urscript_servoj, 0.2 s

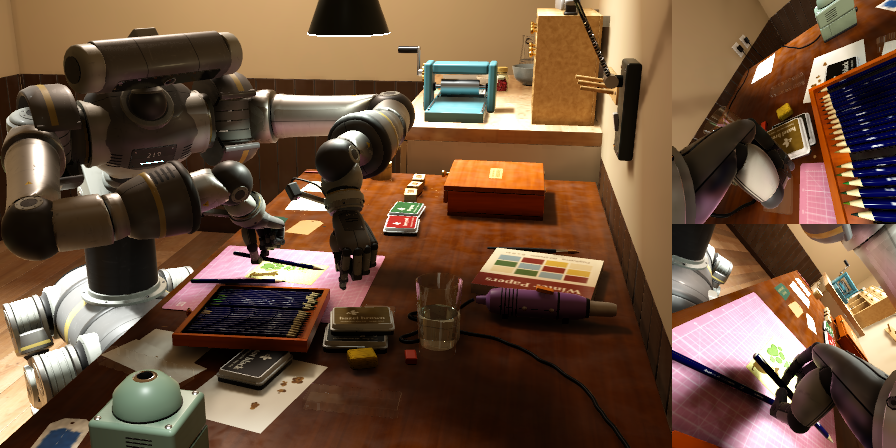R joints 124 20 -82 110 101 -65 -48, 557 108 40, 8 9 -99, -65 76 2, 0, tips 15 30 90, 16 46 91, 5 38 54, -8 35 49, -18 35 44. L joints 143 49 -97 107 67 -61 54, 775 145 66, -7 -4 -100, -98 21 6, 0, tips 18 -37 68, 15 -40 104, 5 -37 62, -8 -34 56, -19 -32 50. Torso joints 41. Camera 1783 -490 545, -81 50 -30, 53 85 -1
servoj([2.1705, 0.3407, -1.4367, 1.9245, 1.7561, -1.1354, -0.8299]) # right
rq_move(255) # right
set_thumb([0.015, 0.030, 0.090]) # right
set_index([0.016, 0.046, 0.091]) # right
set_middle([0.005, 0.038, 0.054]) # right
set_ring([-0.008, 0.035, 0.049]) # right
set_little([-0.018, 0.035, 0.044]) # right
servoj([2.4876, 0.8551, -1.6968, 1.8655, 1.1735, -1.0698, 0.9370]) # left
rq_move(255) # left
set_thumb([0.018, -0.037, 0.068]) # left
set_index([0.015, -0.040, 0.104]) # left
set_middle([0.005, -0.037, 0.062]) # left
set_ring([-0.008, -0.034, 0.056]) # left
set_little([-0.019, -0.032, 0.050]) # left
set_torso([0.041])

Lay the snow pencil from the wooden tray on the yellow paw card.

servoj([2.1623, 0.2783, -1.4804, 1.9956, 1.6287, -1.0568, -0.6687]) # right
set_thumb([0.015, 0.033, 0.089]) # right
set_index([0.017, 0.042, 0.090]) # right
set_middle([0.005, 0.037, 0.054]) # right
set_little([-0.018, 0.035, 0.043]) # right
servoj([2.4874, 0.8775, -1.6996, 1.8941, 1.1786, -1.0867, 0.9456]) # left
set_thumb([0.017, -0.037, 0.068]) # left
set_index([0.014, -0.041, 0.105]) # left
set_little([-0.018, -0.033, 0.051]) # left
